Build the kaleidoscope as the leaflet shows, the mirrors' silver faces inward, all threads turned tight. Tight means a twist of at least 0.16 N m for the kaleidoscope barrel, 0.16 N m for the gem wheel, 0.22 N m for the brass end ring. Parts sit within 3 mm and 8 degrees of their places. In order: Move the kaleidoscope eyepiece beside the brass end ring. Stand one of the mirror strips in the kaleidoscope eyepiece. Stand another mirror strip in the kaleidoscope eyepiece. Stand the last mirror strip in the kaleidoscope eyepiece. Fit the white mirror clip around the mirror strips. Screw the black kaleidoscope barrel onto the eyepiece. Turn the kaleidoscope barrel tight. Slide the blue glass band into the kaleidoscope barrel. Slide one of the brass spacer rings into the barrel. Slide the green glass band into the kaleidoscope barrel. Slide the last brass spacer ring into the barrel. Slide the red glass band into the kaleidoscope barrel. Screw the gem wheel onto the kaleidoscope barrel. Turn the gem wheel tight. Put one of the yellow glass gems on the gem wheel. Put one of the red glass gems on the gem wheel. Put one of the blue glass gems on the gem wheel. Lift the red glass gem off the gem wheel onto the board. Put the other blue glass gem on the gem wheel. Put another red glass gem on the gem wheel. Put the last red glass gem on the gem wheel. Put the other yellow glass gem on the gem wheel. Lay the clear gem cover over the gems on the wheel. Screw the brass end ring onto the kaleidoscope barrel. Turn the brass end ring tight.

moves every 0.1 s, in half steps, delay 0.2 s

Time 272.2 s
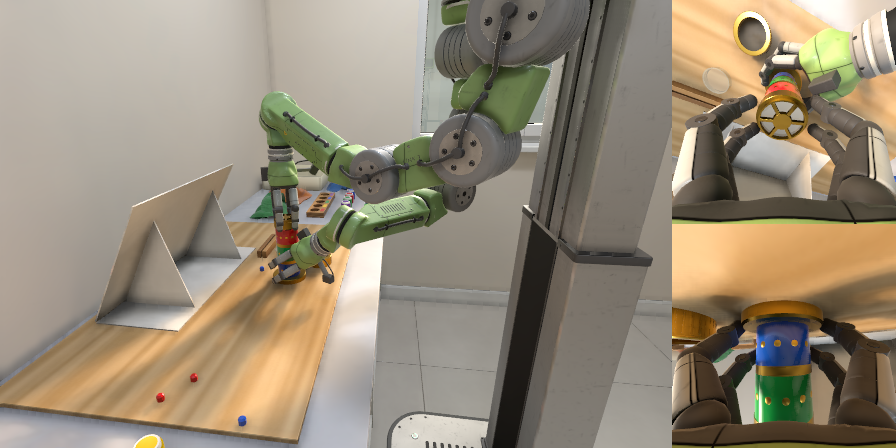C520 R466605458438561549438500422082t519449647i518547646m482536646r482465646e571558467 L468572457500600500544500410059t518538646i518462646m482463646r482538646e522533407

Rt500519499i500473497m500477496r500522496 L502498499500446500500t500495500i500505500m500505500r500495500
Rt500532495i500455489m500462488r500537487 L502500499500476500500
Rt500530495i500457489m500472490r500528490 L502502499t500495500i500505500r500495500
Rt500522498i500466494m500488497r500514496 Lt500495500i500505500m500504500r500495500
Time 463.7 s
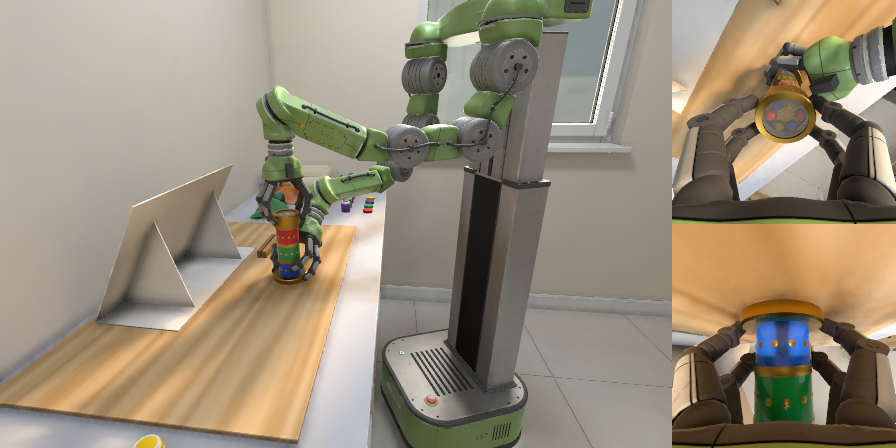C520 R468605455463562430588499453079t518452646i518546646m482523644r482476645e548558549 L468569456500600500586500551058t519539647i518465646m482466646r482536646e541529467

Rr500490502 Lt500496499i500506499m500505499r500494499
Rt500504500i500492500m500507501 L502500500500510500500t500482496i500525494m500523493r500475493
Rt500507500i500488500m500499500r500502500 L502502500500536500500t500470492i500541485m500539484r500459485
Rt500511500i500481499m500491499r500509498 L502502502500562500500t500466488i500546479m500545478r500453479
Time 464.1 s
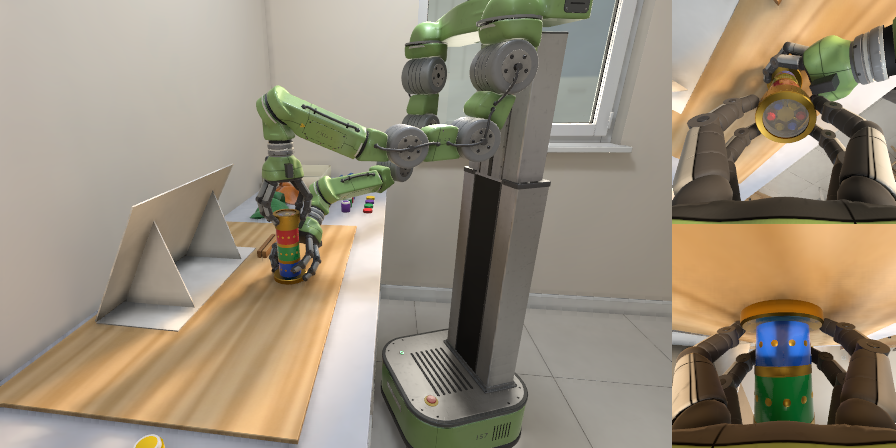C520 R467605455463562430588499453080t518451646i518547646m482534646r482466647e548558549 L468569456500600500587500550056t519538646i518466646m482468646r482535647e541529467

Rt500517499i500474497m500484497r500516496e498502498 L504500501500586500500t499467489m500544479r500454480e506482501
Rt500519499i500472496m500484496r500515496 L504500499500600500500
Rt500515500i500477498m500495499r500505500 L502500500500604500500
Rt500511500i500482499m500503501r500498501 L502500500500606500500
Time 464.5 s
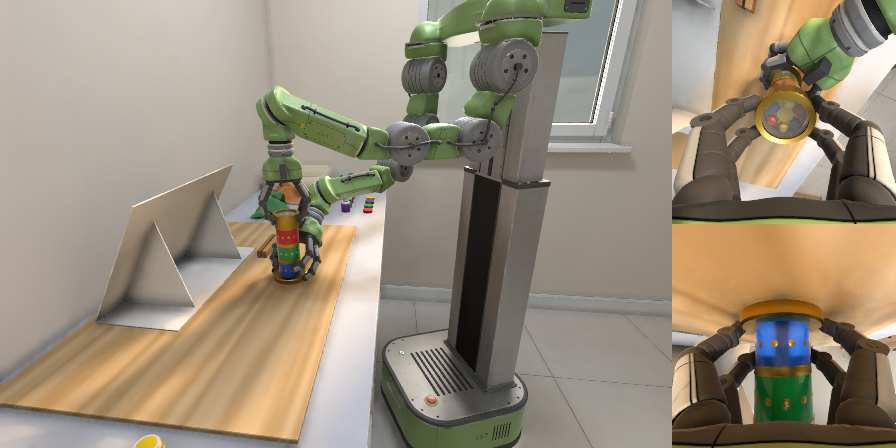C520 R468605455463562430588499453079t518452646i518547646m482524645r482476644e548558549 L468570456500600500600500500051t520535646i518468646m482470646r482533646e542526467

Rt500503500i500492500m500513502r500488502 L504500499500606500500
Rr500489501e498502498 L504500499500606500500e506476501
Rm500508501r500492501 L504500497500606500500
Rt500504500i500490500m500501500r500498500 L504500497500606500500
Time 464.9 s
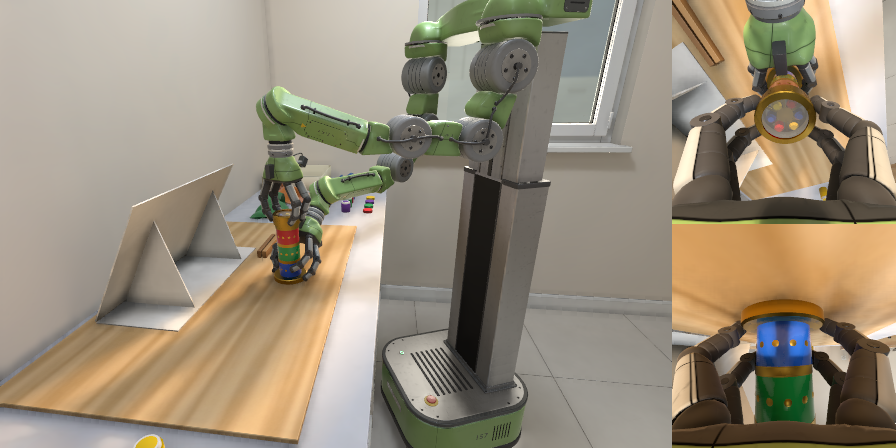C520 R468605455463562430588499453080t518451646i518547646m482531646r482470646e548558549 L468570457500600500570500428051t519535646i518467646m482470646r482532646e543522468

Rt500508500i500483499m500494499r500506499 L504500497500606500500
Rt500514499i500475497m500486497r500514497 L504500497498606500500
Rt500519498i500468495m500480495r500520495 L502502498498606500500e498502500
Rt500516499i500474497m500489498r500511498 L502502498500606500500
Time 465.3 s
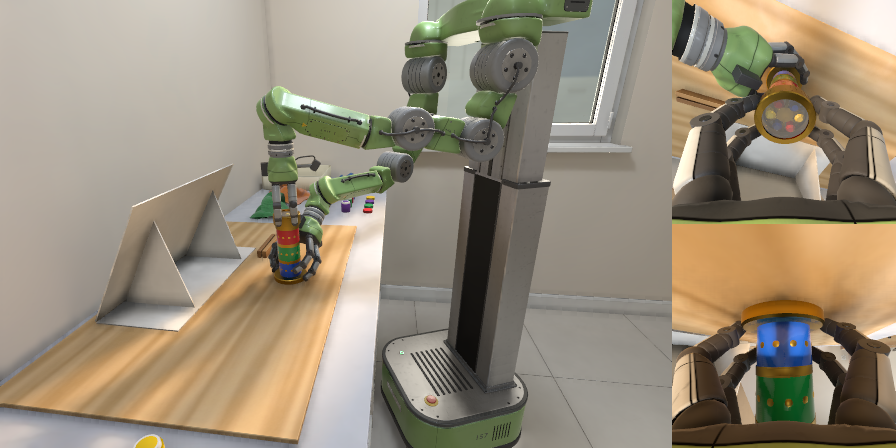C520 R468605455463562430588499453080t518452646i518547646m482531646r482469646e549558549 L468570457500600501497501400051t519535646i518467646m482470646r482532646e544518468

Rt500512500i500479498m500500501r500500501e498502500 L503500495500606500500e498504498
Rt500509500i500483499m500504501r500497501 L501500496498606500500
Rt501508501i500485500m500505501r500495501e500498500 L501502496498604500500e498502500
Rt501506501i500487500m500506501r500495501 L502502498500606500500e498508498
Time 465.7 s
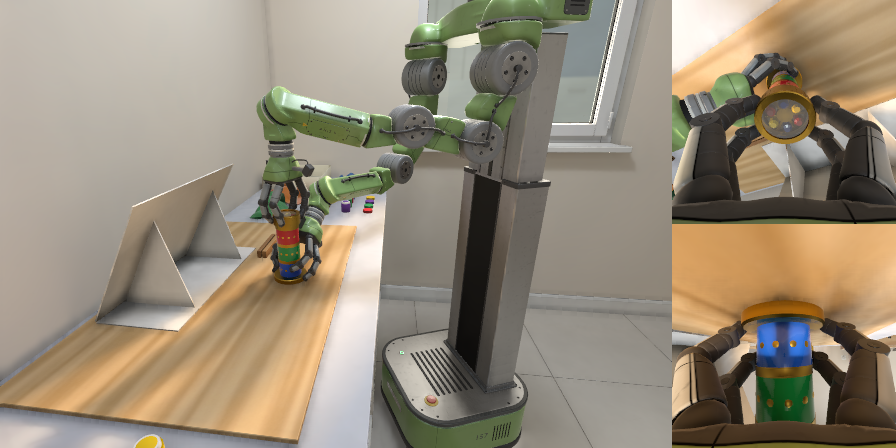C520 R468605455463562430588499453079t518452646i518547646m482525645r482475645e548559549 L468570457500600501426501433051t519535646i518467646m482470646r482532646e544518468

Rt500506500i500488500m500505501r500495501 L501502496500606500500
Rt500505500i500489500m500504500r500496500e498484498 L501500496498606502500e498502498
Rt500508500i500486500m500499500r500501500 L499500496498606502500
Rt500510500i500482499m500495499r500504499 L500502498500594500500e498502498
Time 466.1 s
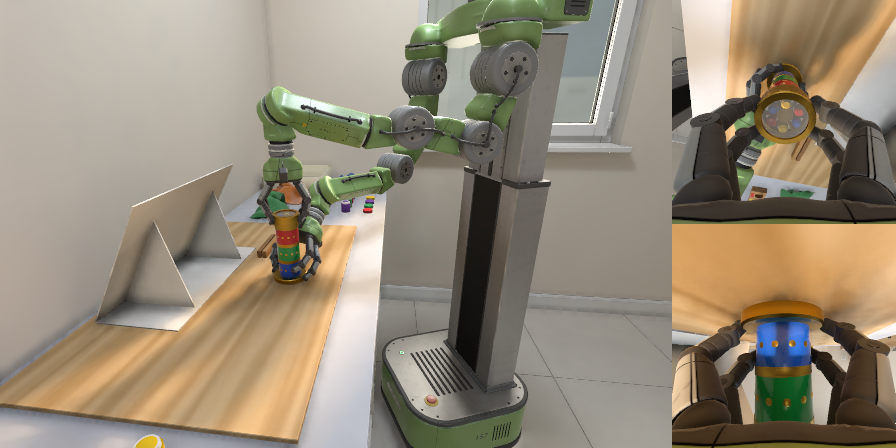C520 R468605455463562430588500453080t518451647i518547646m482531646r482470646e548558549 L469570457500600501400500506051t519535646i518468646m482470646r482533646e544519468

Rt500513499i500478498m500491498r500509498 L502500498500570500500
Rt500512499i500480498m500494498r500506498 L500500498498548502500e500506498
Rt500509500i500483499m500501500r500501500e500494498 L498500498498532502500
Rt500508500i500486499m500505501r500496501 L500500498500522500500e498504498
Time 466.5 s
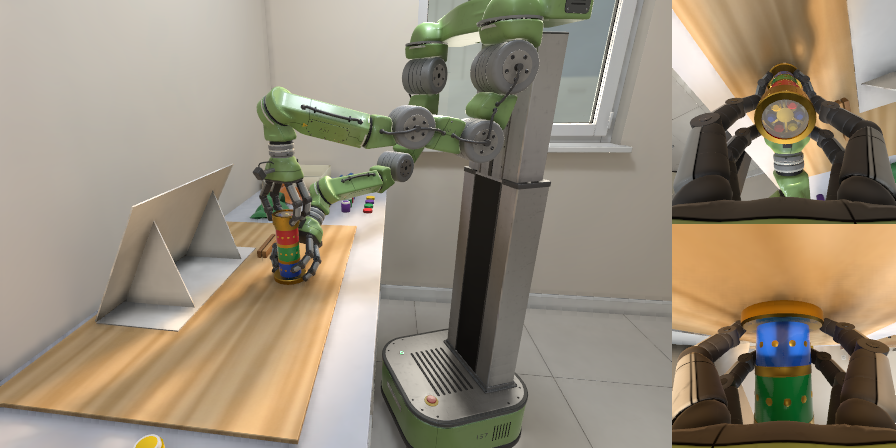C520 R468605455463562430588499453079t518452647i518547647m482526645r482474645e548558549 L469570457500600501422500563051t519535646i518468646m482470646r482533646e544519468

Rt500507500i500487499m500506501r500495501 L500500498500516500500
Rt500506500i500489500m500505501r500495501 L500500498498510500500
Rt500505501m500504501r500496501
Rt500506500i500488499m500501500r500499500 L498500498500502500500
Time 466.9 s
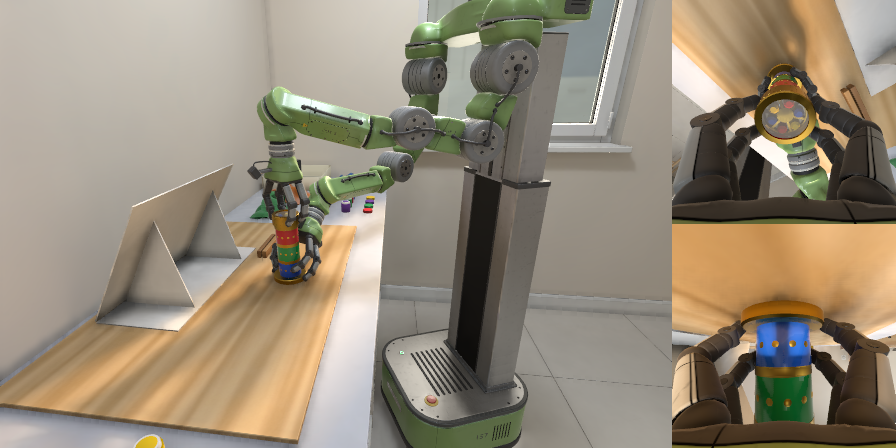C520 R468605455463561430588499453080t518451646i518547647m482530646r482471646e548558549 L469570457500600500433500574051t519535646i518468646m482470646r482533646e544519468

Rt500509500i500484499m500496499r500503499 Li501546479m501544480r501456481
Rt500513499i500477498m500490498r500510498
Rt500516499i500474497m500488497r500512497 L500500500498504500500
Rt500513499i500478498m500494499r500506499 L500500500498514502500
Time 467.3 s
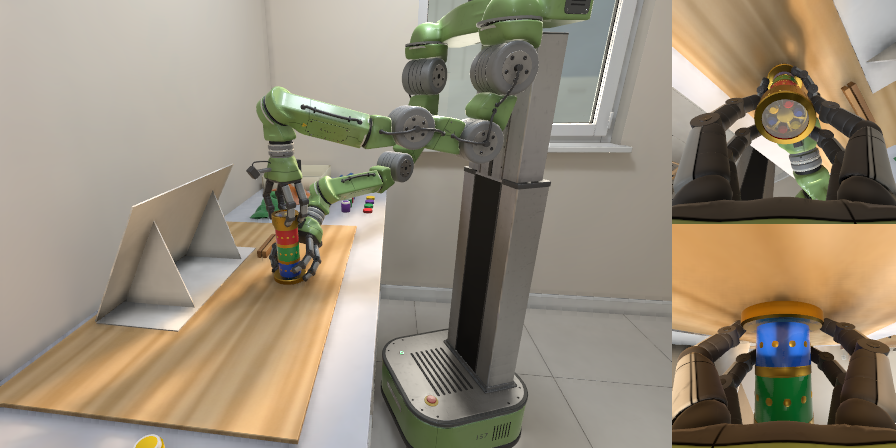C520 R468605455463561430588499453080t518451647i518547647m482530646r482471646e548558549 L469570456501600501434500575051t519535646i518468646m482470646r482533646e544519468

Rt500510500i500482499m500501501r500499501 L500500500500522502500
Rt500507500i500486499m500505501r500495501 L500500498500526500500
Rt500503500i500492500m500511502r500491501e500498500 L498500498500526500500e494506499
Rm500509501 L498500500500526500500i501546479m501543480r501456481
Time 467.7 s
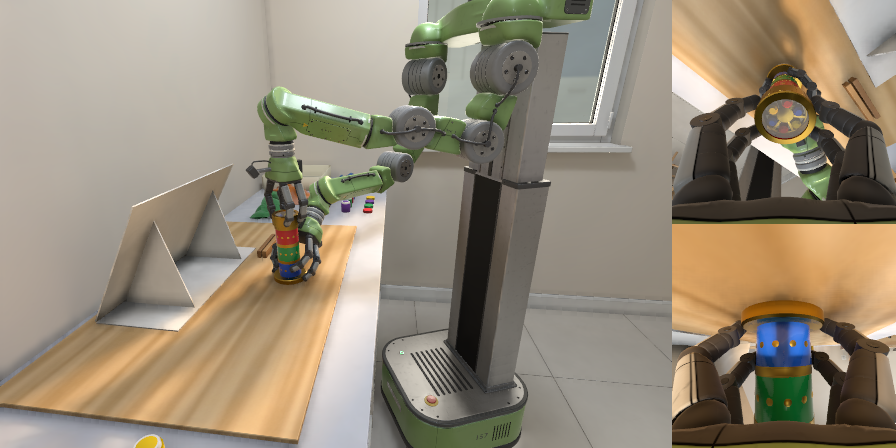C520 R468605455463562430588499453079t518452647i518547647m482526645r482474646e548558549 L469570457500600501443500583051t519535646i518468646m482470646r482533646e544518468

Rt500504500i500491500m500505501 L498500500498526500500i501546479m501543480r501456481
Rt500507500i500486499m500497499r500502500 L498500500498526502500i501546479m501543480r501456481
Rt500511500i500479498m500490498r500510498 L498500502500522502500i501546479m501544480r501456481
Rt500518499i500470496m500481496r500518496 L501500504500518500500i501546479m501544480r501456481
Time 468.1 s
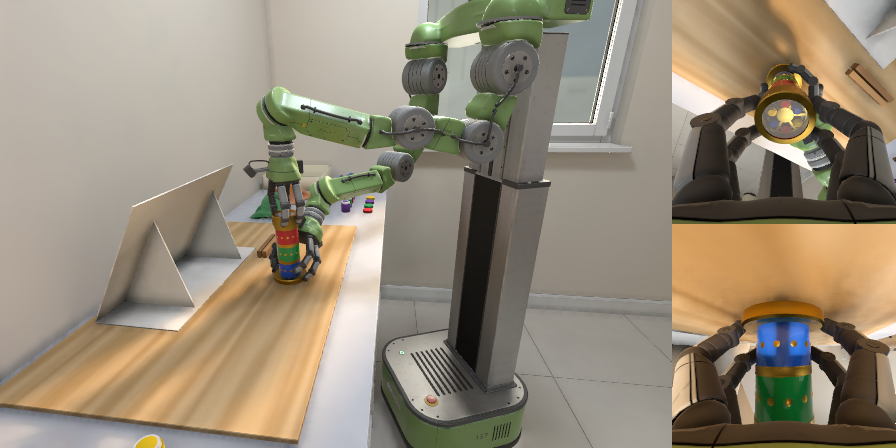C520 R468605455463561430588499452080t518451646i518547647m482535647r482466646e548558549 L469570456501600500460500592051t519535646i518467646m482470646r482533646e544519468

Rt500519499m500484496r500516496 L501500504500512500500i501546479m501544480r501456481
Rt500516499i500475497m500494499r500508498 Li501546479m501544480r501456481
Rt500512500i500481498m500499500r500502500 L501500504500504500500i501546479m501544480r501456481
Rt500510500i500484499m500503501r500499500 Li501546479m501544480r502456481
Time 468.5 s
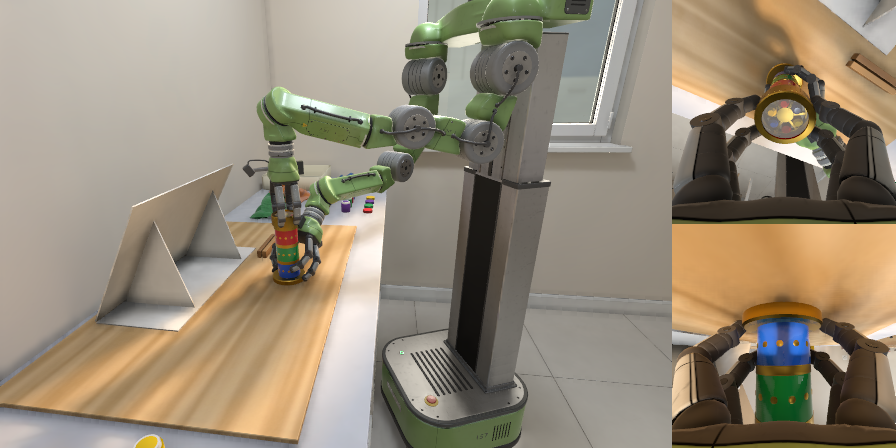C520 R467605455462562431588499452079t519452646i518546647m482526645r482473645e549558549 L468570456500600500469500595052t519535646i518467646m482470646r482533646e544518468

Rt499508500i500486499m500504500r500498500 Li501546479m502544480r502456481
Rt500505500i500491500m500502500r500499500 Lt499480495i501530490m501528490r501471491
Rt500501500i500498500m500499500r500501500 Lt500497499i500506499m500505499r500495499
Rt500499500i500501500r500501500 Lt500501500i500499500m500499500r500501500
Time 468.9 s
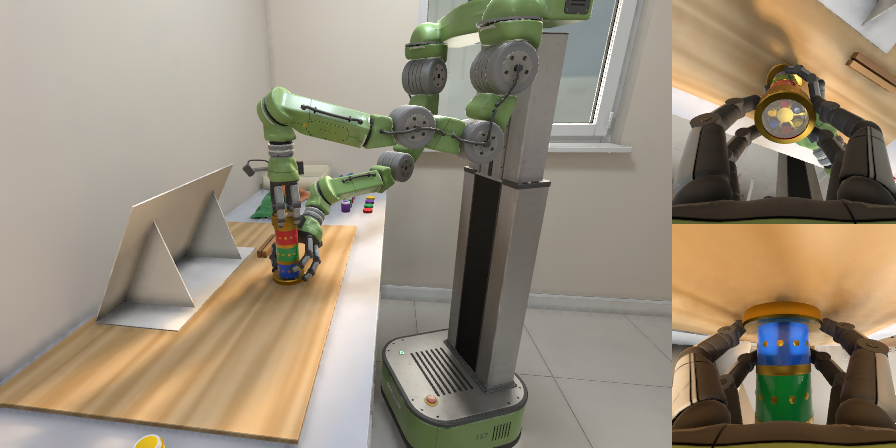C520 R467605455462562431588500452080t519451646i518547647m482529646r482471646e549558549 L468570456500600500470500595052t519535646i518467646m482470646r482533646e544518468

Rt500499500i500502500m500499500r500499500 Lt500501500r500501500
Rt500499500i500502500m500502500 Lt500502500i500499500m500499500r500501500
Rt500498500i500503500m500503500r500498500 Lt500502500i500499500m500499500r500502500
R505496505t500494500i500509500m500511500r500489500 L502494502t499507500i500493500m500490500r500509500
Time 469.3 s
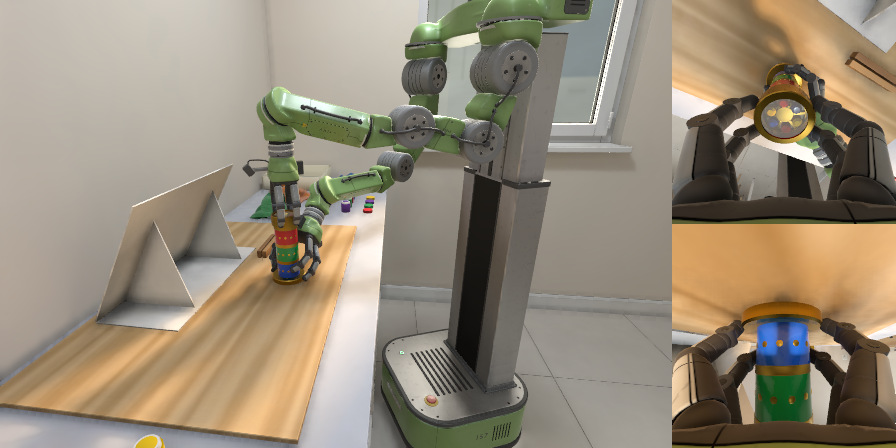C520 R467605455463561431588500452083t519449646i518548647m482528646r482470646e548558549 L468570456500600500470500596057t520538646i518464646m482467646r482535646e544518468

R511488514t499487500i500517500m500522501r500478501 L502478502i500491500m500487500
R515480528502498502500t499489500i500520499m500526501r500475501 L502458500t499503501i500495501m500492501r500504501e491486497
R519474543509496505500t500496500i500508499e510500511 L502436502t500505501i500494501m500493501r500506501e488476498
R524472557515492506500t500502500i500499499 L502424502t500510500i500490500m500491500r500511500
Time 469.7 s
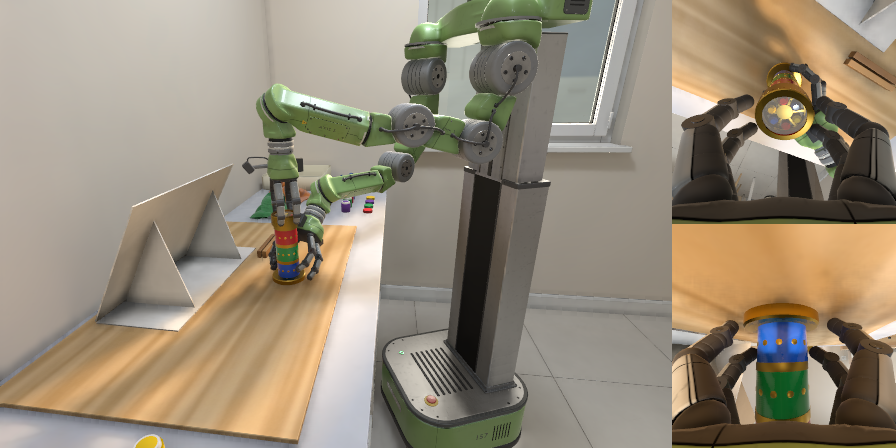C520 R469603458463562431588500453110t518437646i518563647m482549647r482451647e551558552 L468565456500600500471500596071t519544646i518457646m482456646r482542646e544517468

R528466568519492505500t500505500i500494500e513502516 L502422502t500514500i500486500m500487500r500515500e488458498
R531462574522492498500t500504500i500494500e513504514 L502436502t500510500e488468498
R531460574523496492500e508504511 L502458502e489478498
R531458574524502486500i500497500 L502478500t500501500
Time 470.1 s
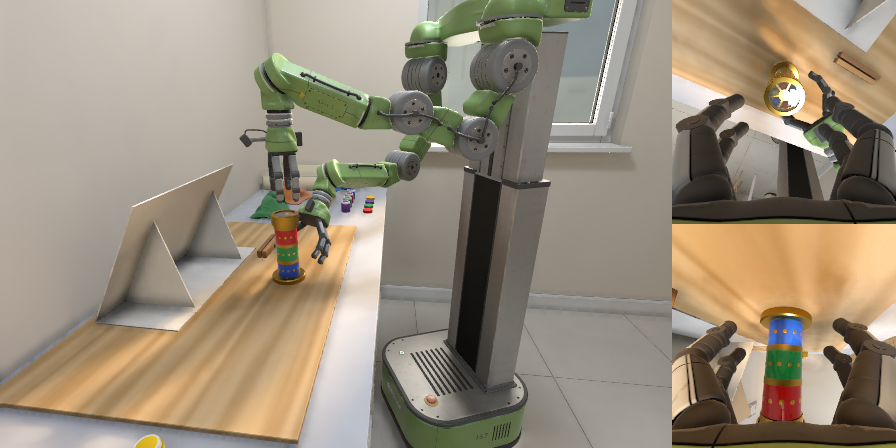C520 R475596472466571438591508459104t518441646i518561646m482558647r482443647e557559559 L468550456500600500471500596097t519557647i518444647m482444647r482556647e542509467

R532458572527508479500
R532460572530514473500
R531462574533518468500 L502500502
R531464576535522468500
